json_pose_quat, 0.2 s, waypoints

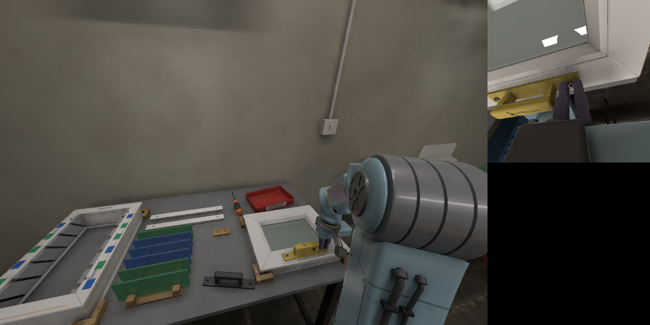R 369 -192 64, 0 0 -100, -6 -100 0, 7. Camera 30 165 557, 90 -20 -40, -22 -98 0
{"arm": {"position": [0.369, -0.192, 0.064], "rotation": [0.000, 1.000, -0.031, 0.002], "gripper": 0.007}}

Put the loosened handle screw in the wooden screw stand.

{"arm": {"position": [0.368, -0.192, 0.064], "rotation": [0.005, 0.983, 0.186, 0.006], "gripper": 0.000}}
